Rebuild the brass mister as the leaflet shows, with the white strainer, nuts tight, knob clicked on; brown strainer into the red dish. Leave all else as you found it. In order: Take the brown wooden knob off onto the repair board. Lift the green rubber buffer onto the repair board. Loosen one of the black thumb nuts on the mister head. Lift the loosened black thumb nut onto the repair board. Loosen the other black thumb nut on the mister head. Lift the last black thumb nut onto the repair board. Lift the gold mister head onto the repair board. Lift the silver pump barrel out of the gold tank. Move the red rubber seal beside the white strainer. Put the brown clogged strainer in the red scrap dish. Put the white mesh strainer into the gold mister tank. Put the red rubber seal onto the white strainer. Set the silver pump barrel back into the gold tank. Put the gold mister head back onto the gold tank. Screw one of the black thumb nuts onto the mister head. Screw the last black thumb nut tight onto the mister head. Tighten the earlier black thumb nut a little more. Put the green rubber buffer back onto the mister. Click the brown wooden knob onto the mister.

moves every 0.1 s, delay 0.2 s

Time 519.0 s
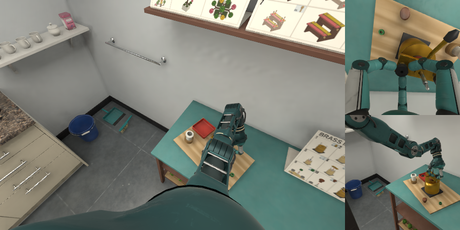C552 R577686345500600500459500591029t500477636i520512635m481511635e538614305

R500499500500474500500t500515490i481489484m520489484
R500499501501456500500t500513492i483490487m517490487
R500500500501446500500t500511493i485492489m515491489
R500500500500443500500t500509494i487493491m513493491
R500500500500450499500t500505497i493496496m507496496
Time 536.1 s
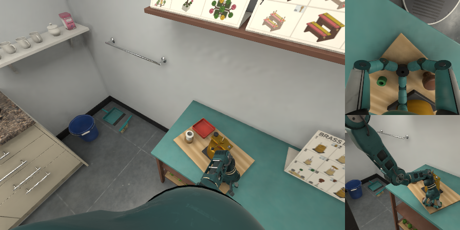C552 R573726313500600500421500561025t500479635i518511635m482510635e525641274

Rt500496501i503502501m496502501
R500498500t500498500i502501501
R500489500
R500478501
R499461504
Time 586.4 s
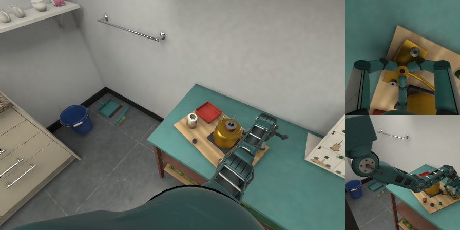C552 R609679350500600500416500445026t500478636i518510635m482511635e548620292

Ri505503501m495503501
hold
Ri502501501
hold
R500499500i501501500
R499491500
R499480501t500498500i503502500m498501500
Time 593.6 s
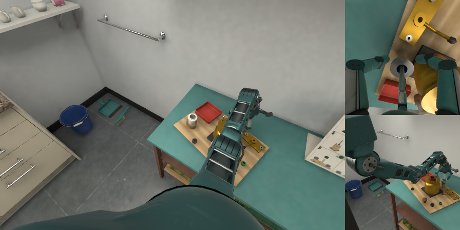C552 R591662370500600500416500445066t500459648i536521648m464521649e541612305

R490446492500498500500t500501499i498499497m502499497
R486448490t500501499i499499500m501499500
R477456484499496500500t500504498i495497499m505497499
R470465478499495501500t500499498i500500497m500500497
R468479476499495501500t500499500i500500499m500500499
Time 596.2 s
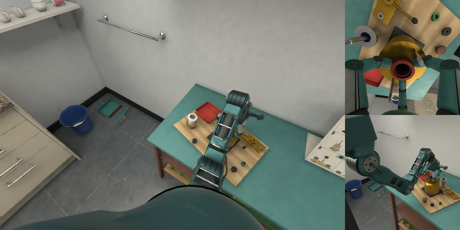C552 R570651354500600500424500436050t500467640i529517640m471517640e530629294

R500498500t500505497
R500491500
R499481501i495497497
R496469502m506496497
R493460504m506496497
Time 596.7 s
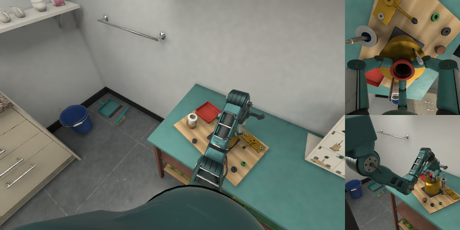C552 R569649354500600500424500436047t500468640i527516639m472516639e530628294

R484464509
R475474514
R466487518
R462497521
R460512523
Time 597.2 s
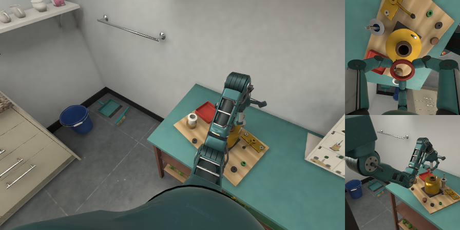C552 R563633358500600500423500436047t500468639i527516638m472516639e530621303

R460524523
R458532523
R458534523
R461535521
R466535518
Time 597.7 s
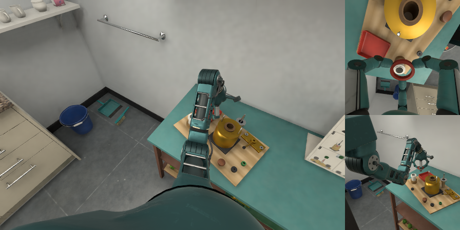C552 R542640370500600499423500436047t500468639i527516638m472516639e518622306

R476529513
R488522507t500505497i496496498m505496497
R496513502
R499506500i496496499m505496498
R500502500t500504498i495496498m505495497
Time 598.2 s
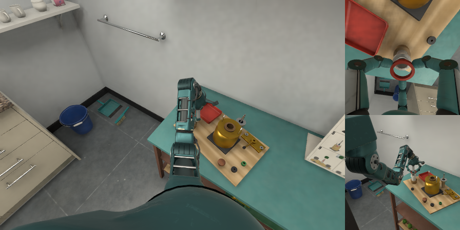C552 R528656378500600499423499436047t500468639i527516638m472516639e509624306

R500502500i495496498m505495497
Ri495496498m505495498
Ri495496498m505495498
Ri495496498m505495498
Ri495496498m505495498
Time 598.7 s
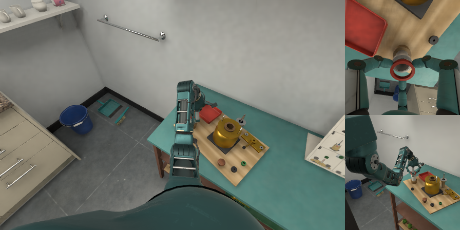C552 R527659378500600500424500436047t500468638i527516639m472516639e509624305

R500500500t500505498i494495497m506495497
R500505500t500506498i493495497m507494497
R501510501i493495497m508494497
R501510500i493495497m508494497
R501505500t500505498i495496498m506495498
R500502500t500502499i498499499m502498499
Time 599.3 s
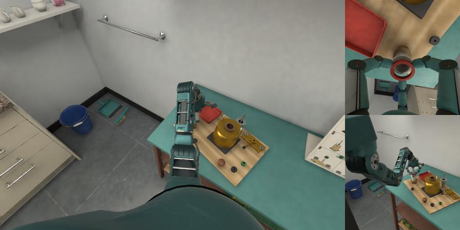C552 R527661378500600500424500436047t500468639i527516639m472516639e509625305

Rt500500499i500500499m500500499
R500501500t500505497i494497497m506496497
R500502500t500509495i488493494m512493494
Rt500510494i487492493m514492493
Rt500510495i488493494
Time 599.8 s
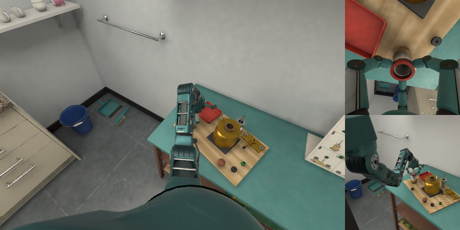C552 R527662378500600500424500436047t500468638i527516638m472516639e509625304

Rt500505498i493496498m508495497
hold
Ri494497498m507496497
Rt500506498i492496496m509495496
Rt500509496i488493494m513493494
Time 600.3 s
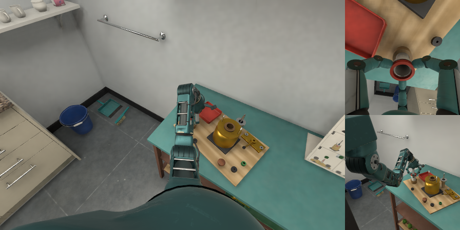C552 R527663378500600500424500436046t500468637i527516638m472516639e509625304

Rt500507497i491495495m510494495
R500499500t500502499i497498499m503498499
Rt500499501i501500501m500500501
R500497500t500498502i501501503m499501502
R500496500t500499502i502501503m499501503
R500496500t500498503i502501504m498501504
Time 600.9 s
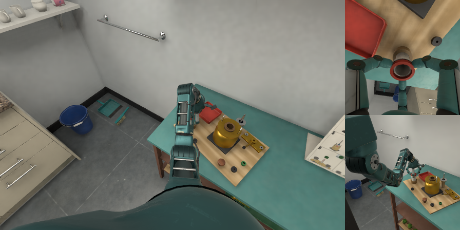C552 R527662378500600500424500436049t500467638i528516639m471517640e509625304

R500496500t500496506i504503508m495503508
R500497500t500495507i505503506
Ri504502504
Rm499501501
Rt500499501i502501501
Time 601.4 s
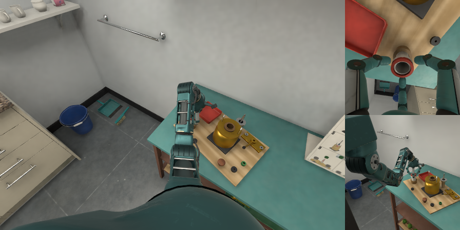C552 R527660378500600500424500436061t500462646i534519648m465520648e509625305

R500498500
R500490500t500498501
R503479499t500501497i498499496m501499496
R513467492t500503497i498499500m501499500
R526460485t500507497i492496499m507496499
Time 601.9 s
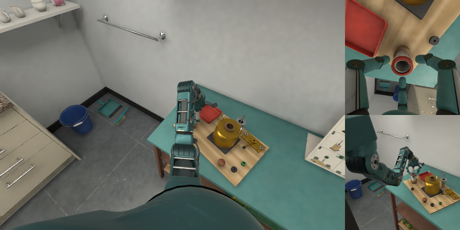C552 R527658378500600500424500436064t500460648i535520649m465520649e509624305

R537459479t500502498i499499498m502499498
R544461476t500503500i494497497m506497497
R546463474t500507498i490494495m510494495
R544466475t500497500i502501498m498501498
R539480477t500498500i502501500m498501500
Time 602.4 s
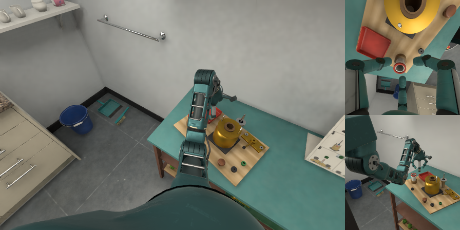C552 R544638369500600500424500436051t500466644i529517645m471517645e517622307

R536496480t500503498i497498498m503498498
R534517480t500498499i504502499m496502499
R533532481
R524534486
R514526492
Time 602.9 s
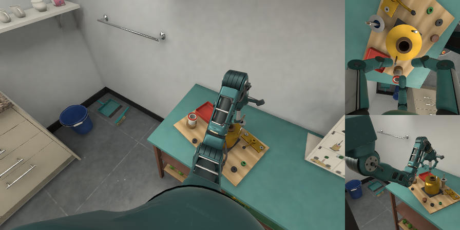C552 R564635357500600500424500436049t500466643i528516642m472516642e530621303

R505515497
hold
hold
R500500500
hold
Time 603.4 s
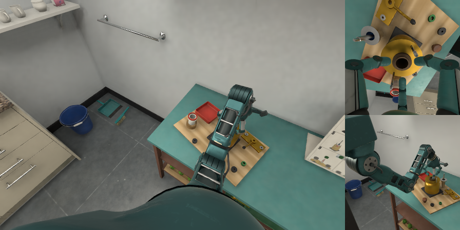C552 R569645354500600500424500436057t500463643i532518642m468518643e531626296

hold
R500506501
R500513501
R500516501
R500514500t500502498i499499498m501499498
R500510500t500504498i496498499m504498499
R500507500t500502497i498499497m502499497
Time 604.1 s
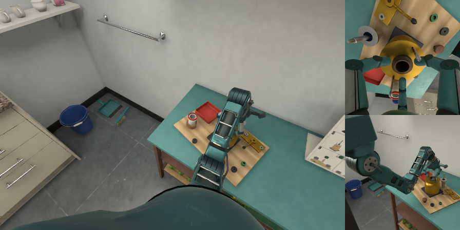C552 R569649354500600500423499436057t500463643i532519642m468518643e530628295

R500505500t500501500i498499499m502499499
R500505500t500503499i495497498m505497498
R499505499t500506499i491495497m509495497
R499505499t500508498i489494496m511494496
hold
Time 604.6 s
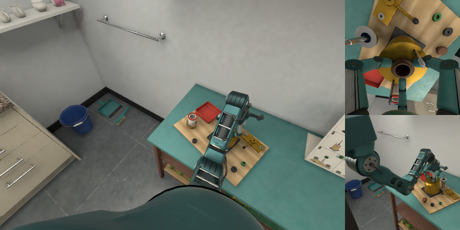C552 R570652355500600501424501436050t500467640i529516640m471516640e530629294

hold
R499496500
R499486500
R500473500
R500466499
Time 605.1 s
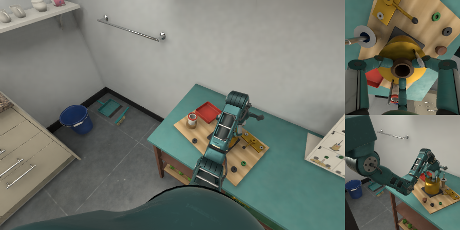C552 R569651355500600500424500436046t500468640i527516640m473516640e530629294

R500463500
R500464502
R501469512
R502476524
R500485539500499500500
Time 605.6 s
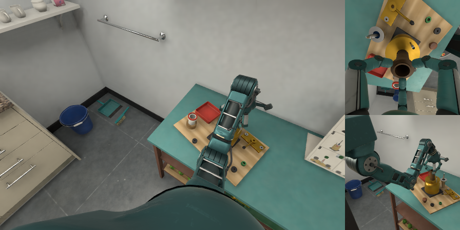C552 R570634355500600500423500436046t500468640i527516640m473516640e533622300

R497494549500498500500
R492506548500497500500
R488516543
R482526540501498499500
R477533540
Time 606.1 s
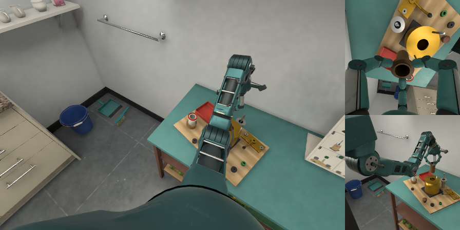C552 R568630376499600499426499433046t500468640i527516640m473516640e533608312

R474537537501498499500
R474537532
R480531521502499500500
R488523511
R496513504
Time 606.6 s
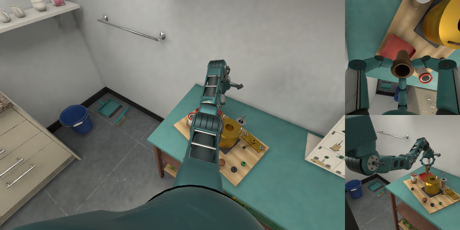C552 R556647394500600498427499431046t500468640i527516640m473516640e526600320

R499505501
hold
hold
R500509500
R500518500
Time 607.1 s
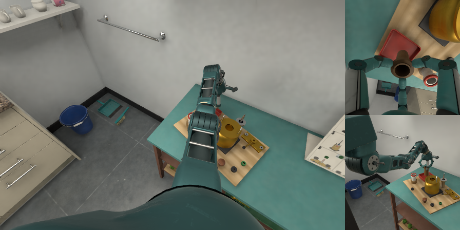C552 R554652396500600500428500431046t500468640i527516640m473516640e524599321

R500523500
R500521500t500506496i494496498m507496498
R500515500t500502499i498499499m502498499
R500509500t500499501i500500501m500500501
Rt500499502i501500502m499500502
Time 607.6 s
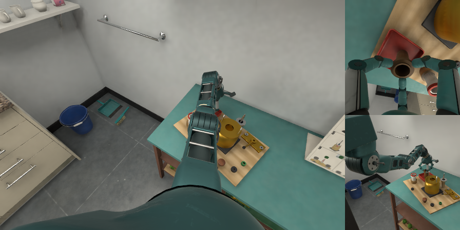C552 R554661396500600500428500431047t500468640i527516640m472516640e524600320

Rt500498503i501501503m499501503
Rt500497504i501501504m498501504
Rt500493507i504502507m496502507
Rt500495505i505503505m496503505
Rm496502503
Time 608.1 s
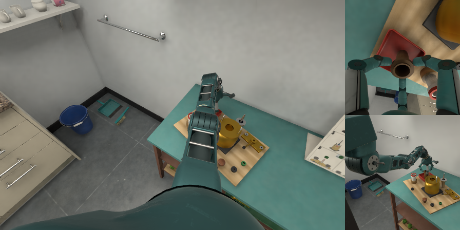C552 R554663396500600500428500431054t500464645i530517644m470517645e524599321

Ri502501500m498501500
Ri502501500m498501500
Rt500499500
hold
R500498500t500499500
